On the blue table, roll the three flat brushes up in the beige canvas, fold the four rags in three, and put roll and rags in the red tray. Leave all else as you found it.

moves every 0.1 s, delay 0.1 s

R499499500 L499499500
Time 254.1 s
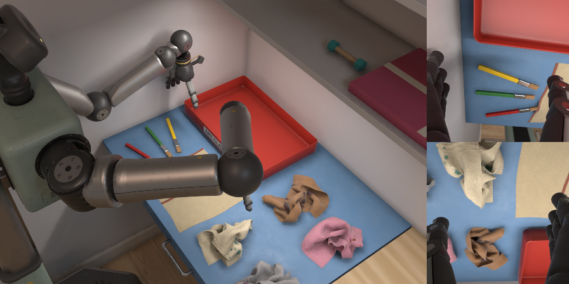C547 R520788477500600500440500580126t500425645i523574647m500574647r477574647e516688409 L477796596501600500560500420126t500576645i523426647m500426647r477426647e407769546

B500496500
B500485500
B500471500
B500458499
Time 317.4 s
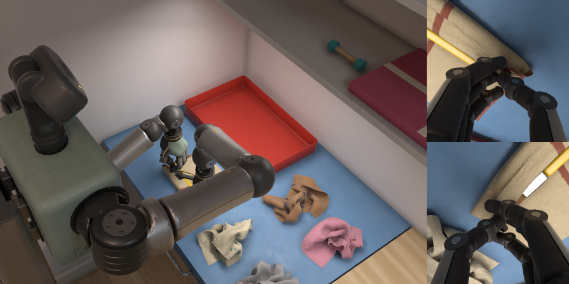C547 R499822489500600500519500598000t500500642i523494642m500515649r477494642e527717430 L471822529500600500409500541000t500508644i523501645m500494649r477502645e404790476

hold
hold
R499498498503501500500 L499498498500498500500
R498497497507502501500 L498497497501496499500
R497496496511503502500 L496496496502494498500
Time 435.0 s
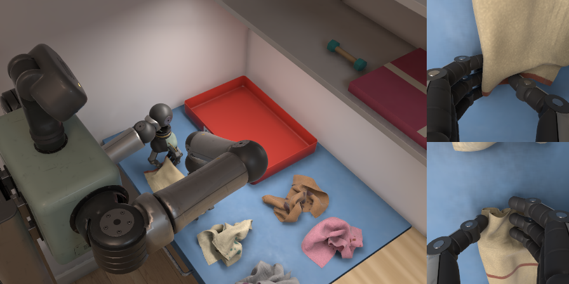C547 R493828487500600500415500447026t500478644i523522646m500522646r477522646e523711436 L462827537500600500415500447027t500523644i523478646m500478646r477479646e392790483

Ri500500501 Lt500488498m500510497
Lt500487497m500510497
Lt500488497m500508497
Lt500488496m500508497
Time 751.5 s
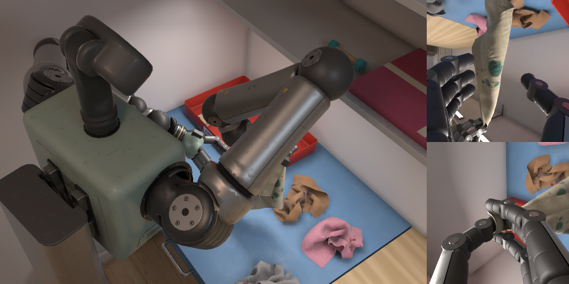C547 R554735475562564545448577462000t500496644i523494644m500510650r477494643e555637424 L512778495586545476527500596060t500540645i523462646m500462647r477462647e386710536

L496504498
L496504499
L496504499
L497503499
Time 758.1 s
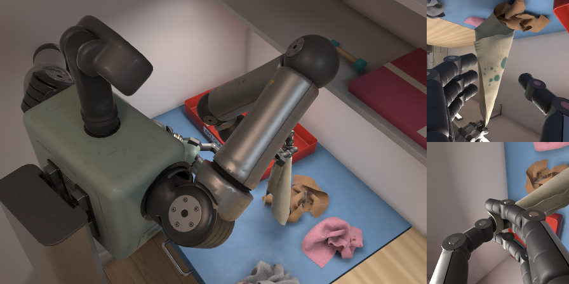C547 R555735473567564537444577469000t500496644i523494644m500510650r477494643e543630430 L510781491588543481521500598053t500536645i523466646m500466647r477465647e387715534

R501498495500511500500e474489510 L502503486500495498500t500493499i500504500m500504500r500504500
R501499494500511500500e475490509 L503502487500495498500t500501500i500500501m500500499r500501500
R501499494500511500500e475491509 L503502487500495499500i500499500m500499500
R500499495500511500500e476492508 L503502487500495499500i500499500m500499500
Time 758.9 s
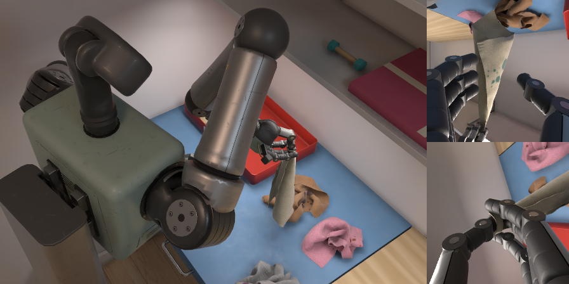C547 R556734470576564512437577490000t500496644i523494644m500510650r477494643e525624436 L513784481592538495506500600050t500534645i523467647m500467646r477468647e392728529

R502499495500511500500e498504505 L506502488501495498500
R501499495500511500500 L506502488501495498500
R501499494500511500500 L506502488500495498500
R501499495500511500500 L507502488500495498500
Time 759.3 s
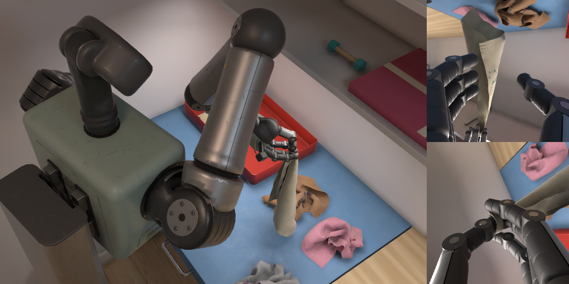C547 R556734468577564500436577501000t500496644i523494644m500510650r477494643e524626438 L516785477593536502498499600050t500535645i523467647m500467646r477468647e396736524

R501498495500511500500 L507502488501494498500
R501498495500511500500 L508502488501494498500
R501499495500511500500e492501505 L508502488500495498500
R501499495500511500500e485499506 L509502488500495498500
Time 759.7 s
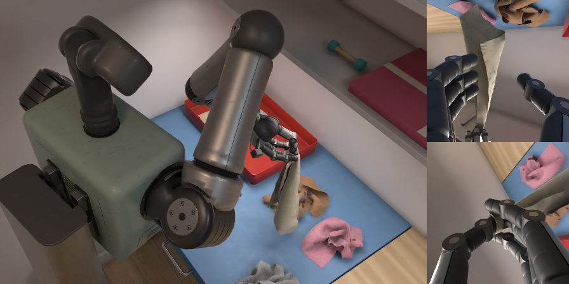C547 R557734466575564487437577511000t500496644i523494644m500510650r477494643e522627440 L520786473594533510490499599050t500535645i523467647m500467646r477468647e401745517

R501498495500511500500e490501505 L509502489500494498500
R501498495500511500500 L508502488501494498500
R502499495500511500500 L509502488501494498500
R502499495500511500500 L511502488500495498500
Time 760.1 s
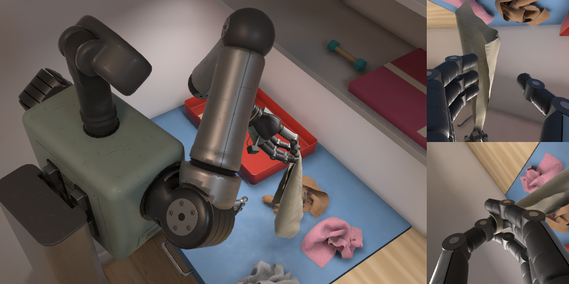C547 R557733464572564474440577522000t500496644i523494644m500510650r477494643e520628442 L524787469594530518482499598050t500535645i523467647m500467646r477468647e406753508

R502499495500511500500 L511502489500495498500
R501499495500511500500 L511502489501495498500
R500498495500509500500 L509501491501495498500
R500498497500506500500 L506501493
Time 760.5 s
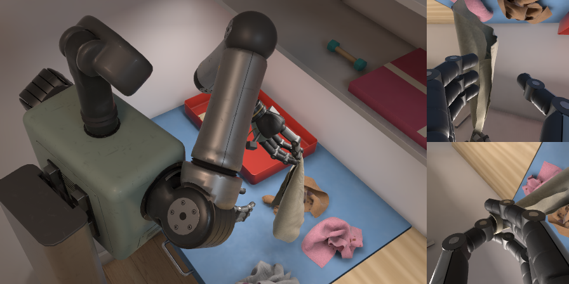C547 R558733463567564463444577531000t500496644i523494643m500510650r477494643e521631443 L529788465593527525474500597050t500535645i523467647m500467646r477468647e412758499

R500499498500503500500 L502500496500498499500
hold
L500500499500500500500
hold
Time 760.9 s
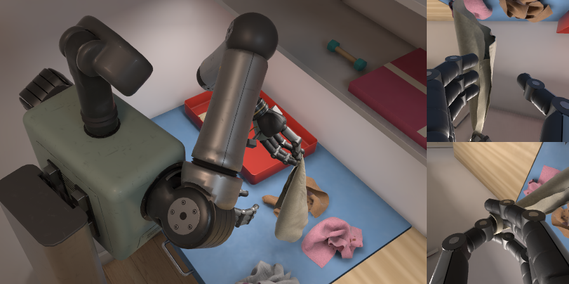C547 R558733462565564460445577533000t500496644i523494643m500510650r477494643e521631444 L530788464593526527472500596050t500535645i523467647m500467646r477468647e413759497

hold
hold
L499499499
hold
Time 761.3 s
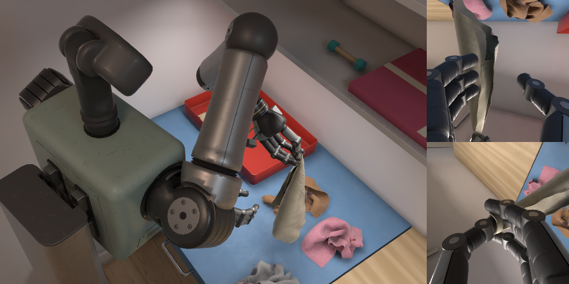C547 R558733462565564460445577533000t500496644i523494643m500510650r477494643e521631444 L530788464593526527472500596050t500535645i523467647m500467646r477468647e413759497

hold
hold
hold
hold
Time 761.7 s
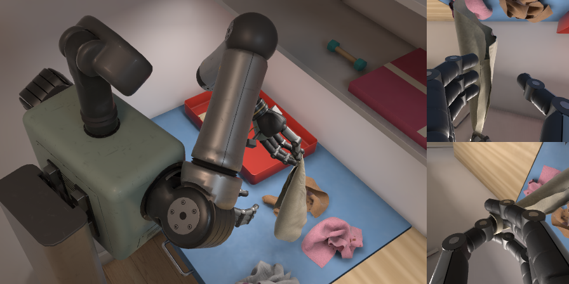C547 R558733462566564460445577533000t500496644i523494643m500510650r477494643e521631444 L530788464593526527472500596050t500535645i523467647m500467646r477468647e413759497

hold
hold
hold
hold
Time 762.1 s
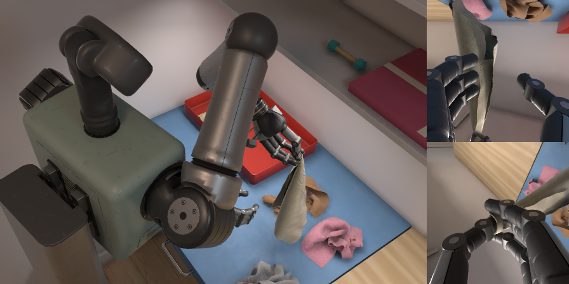C547 R558733462565564460445577533000t500496644i523494643m500510650r477494643e521631444 L530788464593526527472500596050t500535645i523467647m500467646r477468647e413759497

hold
hold
R500499498
R501500497
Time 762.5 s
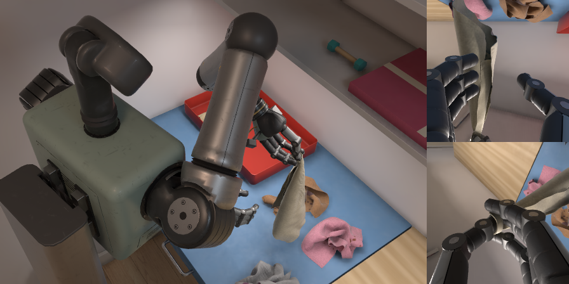C547 R558733462565564460445577533000t500496644i523494643m500510650r477494643e521631444 L530788464593526527472500596050t500535645i523467647m500467646r477468647e413759497

hold
hold
hold
hold
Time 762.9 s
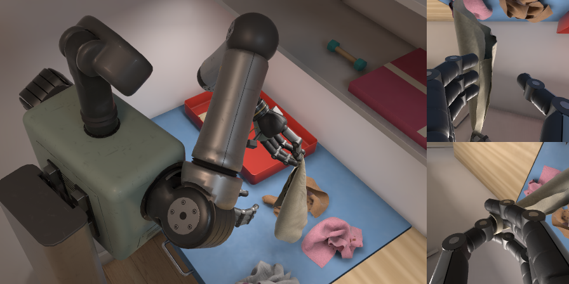C547 R558733462565564460445577533000t500496644i523494643m500510650r477494643e522631443 L530788464593526527472500596050t500535645i523467647m500467646r477468647e413759497

hold
hold
hold
hold
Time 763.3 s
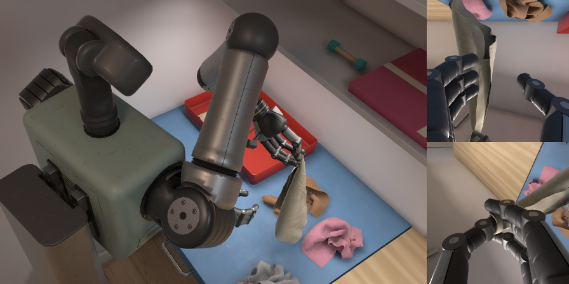C547 R558733462565564460445577533000t500496644i523494643m500510650r477494643e522631443 L530788464593526527472500596050t500535645i523467647m500467646r477468647e413759497

hold
hold
hold
hold
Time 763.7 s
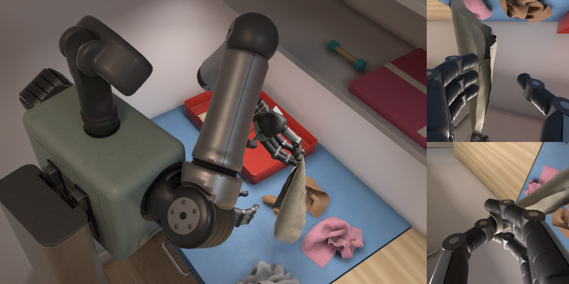C547 R558733462565564460445577533000t500496644i523494643m500510650r477494643e522631443 L530788464593526527472500596050t500535645i523467647m500467646r477468647e413759497

hold
hold
hold
hold
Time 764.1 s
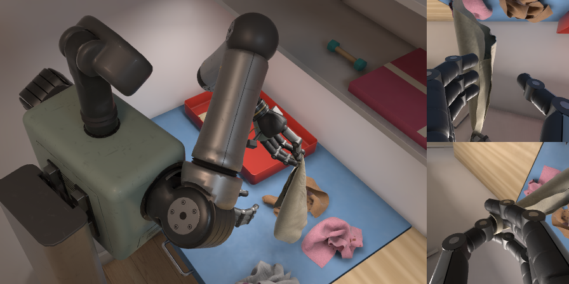C547 R558733462565564460445577533000t500496644i523494643m500510650r477494643e522631443 L530788464593526527472500596050t500535645i523467647m500467646r477468647e413759497

L503501499t500498500i500502500m500502500r500502500
L508502500t500495500i500505500m500505500r500505500
L513502501i500505500r500505500
L516503502t500495500i500505500m500505500r500505500
L517504502t500495500i500504500m500504500r500504500e514498502
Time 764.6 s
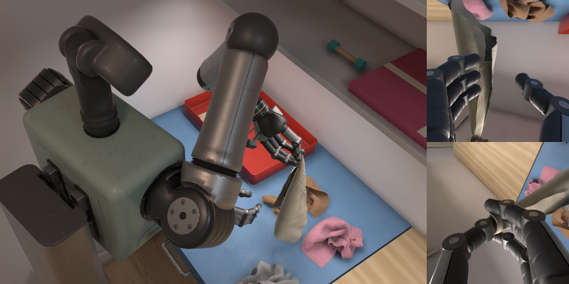C547 R558733462566564460445577533000t500496644i523494643m500510650r477494643e522631443 L534789465593526527472500596042t500531645i523471647m500471646r477472647e416760496

L516505502m500502500r500502500
L517504501t500499500r500501500
L517504502t500498500i500502500m500501500r500501500
L517504502t500499500i500501500
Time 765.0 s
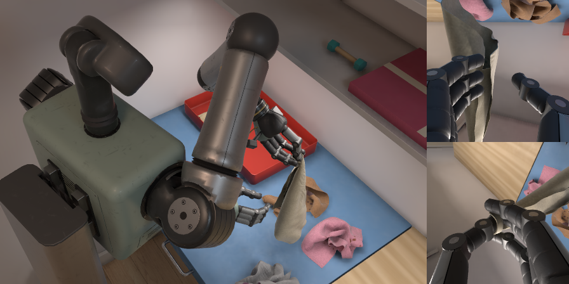C547 R558733462565564460445577533000t500496644i523494643m500510650r477494643e522631443 L542792466593526527472500596036t500527645i523474647m500474646r477474647e422759496

L516505502
L516505502
L516504502
L513503501
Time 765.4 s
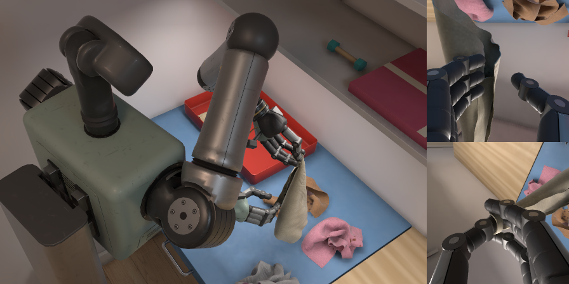C547 R558733462565564460445577533000t500496644i523494643m500510650r477494643e522631443 L549794467593526527472500596034t500527645i523475647m500475646r477475647e426759494

L509501500
L504500500
hold
hold
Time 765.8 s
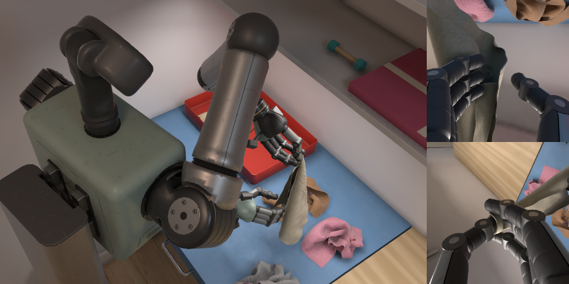C547 R558733462565564460445577533000t500496644i523494643m500510650r477494643e522631443 L553795468593526527472500596034t500527645i523475647m500475646r477475647e428759494

hold
hold
hold
hold
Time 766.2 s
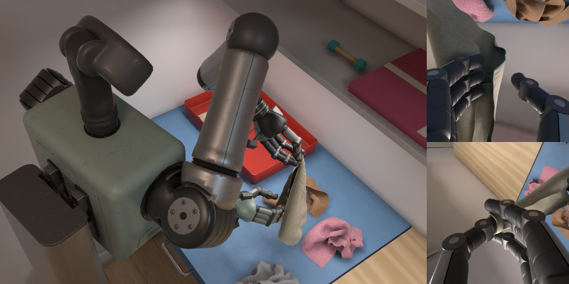C547 R558733462565564460445577533000t500496644i523494643m500510650r477494643e522631443 L553795468593526527472500596034t500527645i523475647m500475646r477475647e428759494

hold
hold
hold
hold
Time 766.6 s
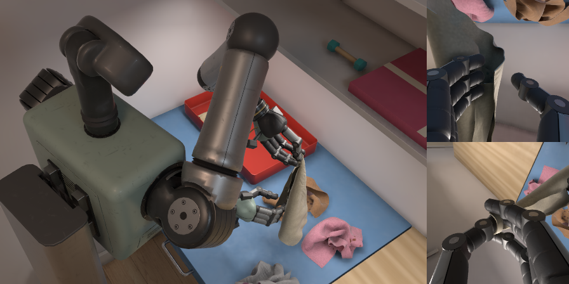C547 R558733462565564460445577533000t500496644i523494643m500510650r477494643e522631443 L553795468593526527472500596034t500527645i523475647m500475646r477475647e428759494

hold
hold
hold
hold
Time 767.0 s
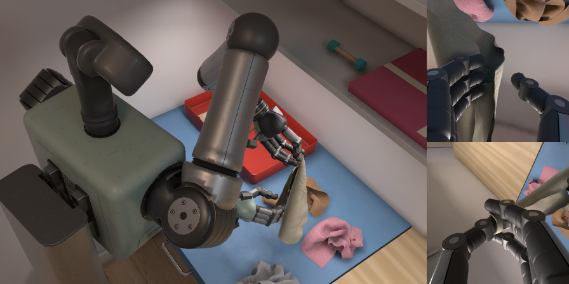C547 R558733462565564460445577533000t500496644i523494643m500510650r477494643e522631443 L553795468593526527472500596034t500527645i523475647m500475646r477475647e428759494

hold
hold
hold
hold
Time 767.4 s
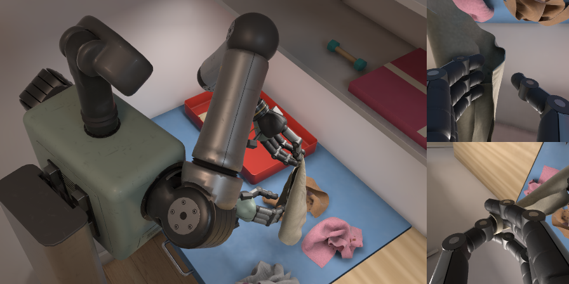C547 R558733462565564460445577533000t500496644i523494643m500510650r477494643e522631443 L553795468593526527472500596034t500527645i523475647m500475646r477475647e428759494

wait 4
L501500499t500498500i500502500m500502500r500502500
L502500499t500496500i500505500m500505500r500505500
L502500498t500496500i500505500r500505500
L502500498t500496500i500505500m500505500r500505500
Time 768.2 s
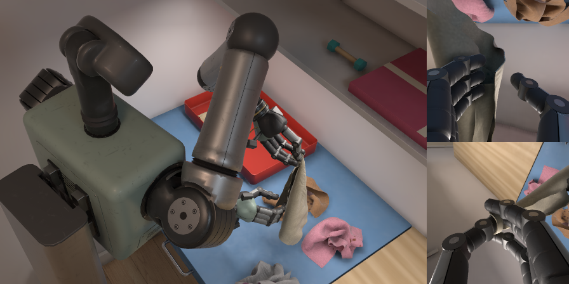C547 R558733462565564460445577533000t500496644i523494643m500510650r477494643e522631443 L553795468593526527472500596029t500524645i523478647m500478646r477478647e429759494

Lt500496500i500505500m500505500r500505500
Lt500496500i500505500m500505500r500505500
Lt500496500i500505500m500505500r500505500
Lt500496500i500505500m500505500r500505500
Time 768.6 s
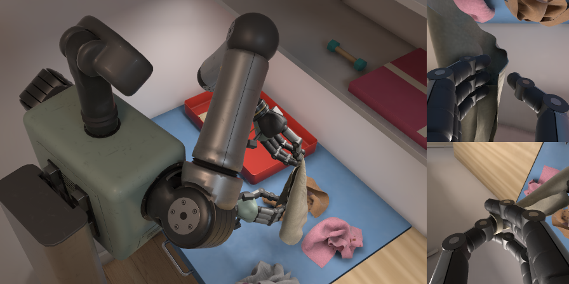C547 R558733462565564460445577533000t500496644i523494643m500510650r477494643e522631443 L554795468593526527472500596019t500520645i523484647m500483646r477484647e429759493

Lt500496500i500505500m500505500r500505500
Lt500496500i500505500m500505500r500505500
Lt500496500i500505500m500505500r500505500
Lt500496500i500506500m500505500r500505500
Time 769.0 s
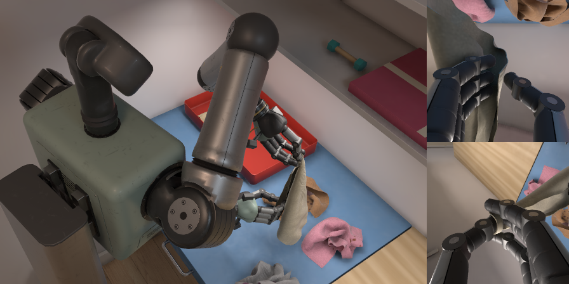C547 R558733462565564460445577533000t500496644i523494643m500510650r477494643e522631443 L554795468593526527472500596009t500516645i523490647m500489647r477489647e429759493

Lt500496500i500506500m500505500r500505500
Lt500496500i500506500m500505500r500506500
Lt500496500i500506500m500505500r500506500
Lt500496501m500505500r500505500
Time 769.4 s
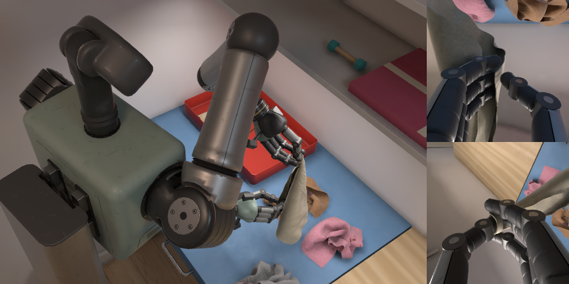C547 R558733462565564460445577533000t500496644i523494643m500510650r477494643e522631443 L554795468593526527472500596001t500512645i523496647m500494647r477496647e429759493

Lt500495500m500506500
Lt500493499m500506499
Lt500496498i500501499m500504498r500502499
Lt500490495i500504498m500508496r500504498
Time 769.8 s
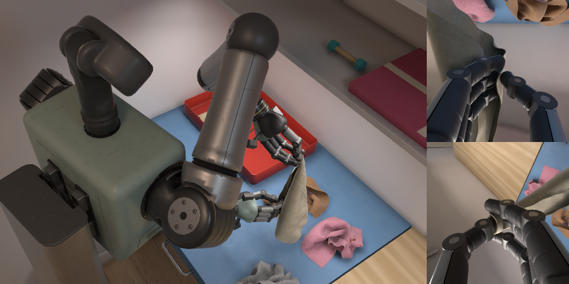C547 R558733462565564460445577533000t500496644i523494643m500510650r477494643e522631443 L554795468593526527472500596000t500511647i523499647m500494649r477499647e429759493

Lt500484493i500506497m500511495r500507497
Lt500482491i500507496m500513494r500507496
Lr500505497
Li500503499
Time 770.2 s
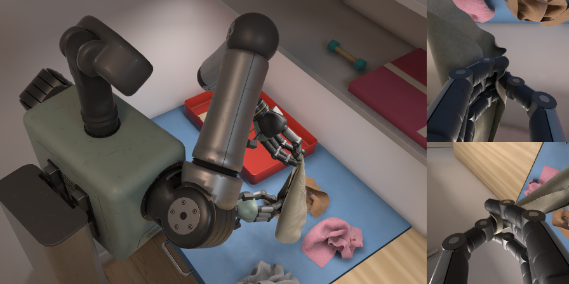C547 R558733462565564460445577533000t500496644i523494643m500510650r477494643e522631443 L554795468593526527472500596000t500508645i523506643m500493649r477505644e429759493

hold
hold
hold
hold
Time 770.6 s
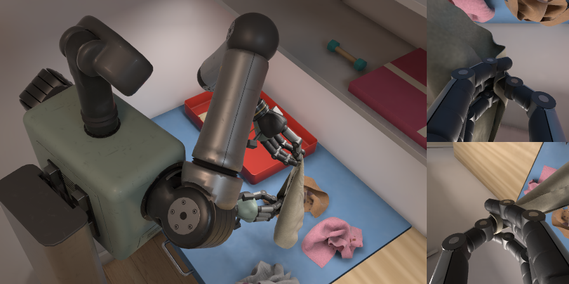C547 R558733462565564460445577533000t500496644i523494643m500510650r477494643e522631443 L554795468593526527472500596000t500507644i523508643m500492649r477505644e429759493

hold
hold
hold
hold
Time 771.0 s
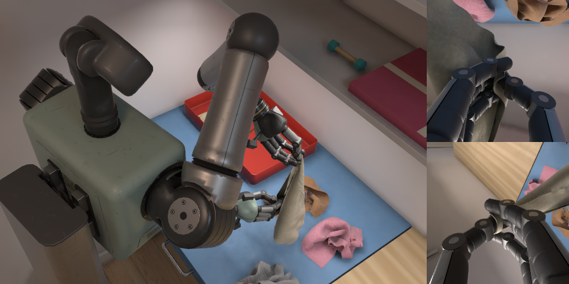C547 R558733462565564460445577533000t500496644i523494643m500510650r477494643e522631443 L554795468593526527472500596000t500507644i523508643m500492649r477505644e429759493

hold
hold
hold
hold
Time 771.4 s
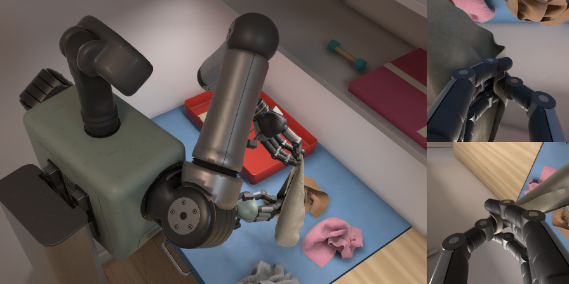C547 R558733462565564460445577533000t500496644i523494643m500510650r477494643e522631443 L554795468593526527472500596000t500507644i523508643m500492649r477505644e429759493

hold
hold
hold
hold
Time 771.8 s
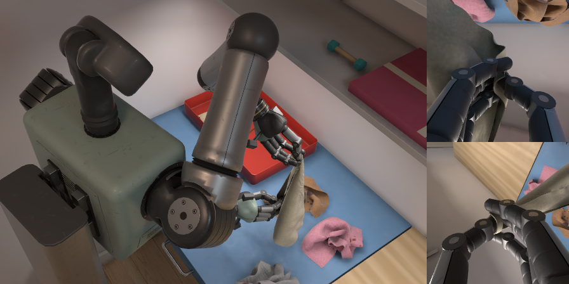C547 R558733462565564460445577533000t500496644i523494643m500510650r477494643e522631443 L554795468593526527472500596000t500507644i523508643m500492649r477505644e429759493

hold
hold
hold
hold
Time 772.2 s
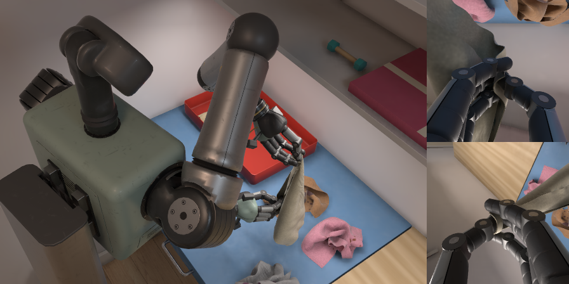C547 R558733462565564460445577533000t500496644i523494643m500510650r477494643e522631443 L554795468593526527472500596000t500507644i523508643m500492649r477505644e429759493

hold
hold
hold
hold
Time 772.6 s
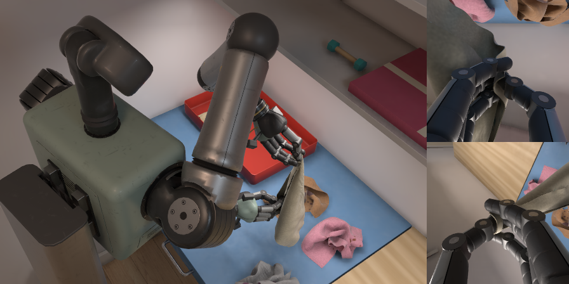C547 R558733462565564460445577533000t500496644i523494643m500510650r477494643e522631443 L554795468593526527472500596000t500507644i523508643m500492649r477505644e429759493

R499498498500498499500 L495497504502501501500
R499498498500495499500 L491494509505502503500
R499498498500491499500 L486491515509502504500e493490522
R499498498500489499500 L484488518511502505500
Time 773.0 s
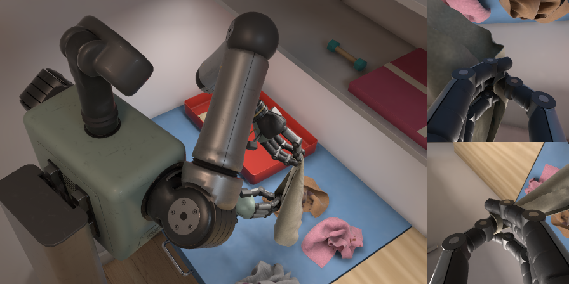C547 R558733462569563465444577529000t500496644i523494643m500510650r477494643e521630443 L550793471592528527474492596000t500507644i523508643m500492649r477506643e427757499

R499498498500488499500 L483487520512503505500
R499498497500487499500 L484487519512503505500
R499498497500487499500e496492495 L485487518512503506500r500501500
R499499497500488499500 L486487517512503506500
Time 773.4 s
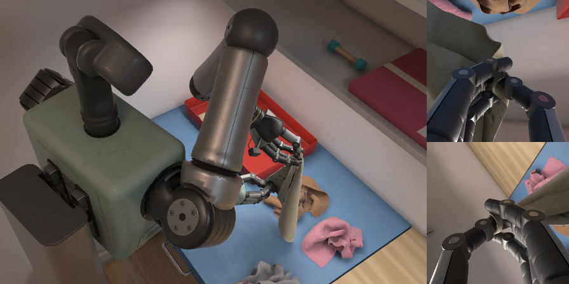C547 R558732461575562479440578518000t500496644i523494643m500510650r477494643e520626440 L543788480591531528480473594000t500506644i523508643m500492649r477507643e421752509

R500499498500489499500 L487487516512503505500
R500499498500489499500 L488486515512503506500
R500499498500490499500 L490486514512503507500
R500500498500491500500 L491485513512503507500
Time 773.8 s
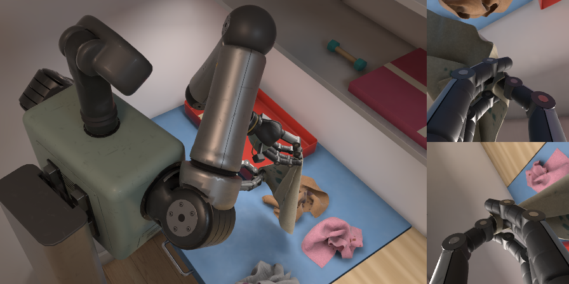C547 R559732461579561491440579507000t500496644i523494643m500510650r477494643e520624438 L538782487589534530488455588000t500506644i523508643m500491649r477507643e417746516

R500500499500491500500 L492485512511503507500
R500500499500491499500 L493485512511503507500e499484516
R501501500501492499500 L493485512511503507500
R501501500501492499500 L494485511511502508500
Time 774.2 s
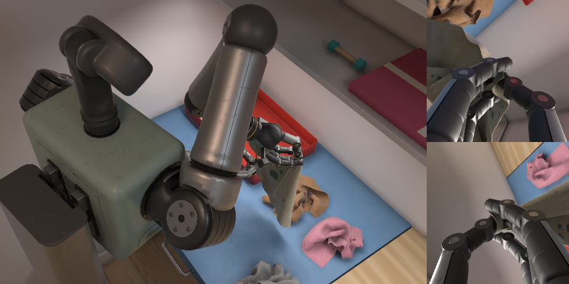C547 R559733462580560501440580500000t500496644i523494643m500510650r477494643e520623437 L534776493587539532498440580000t500506644i523508643m500491649r477507643e415740523

R502501500500492499500 L495484511511502508500
R502501500500491499500 L495483511511503507500
R502502500500491499500 L495484511511503507500t500488494
R502502500500492499500e498501501 L495484512511503508500
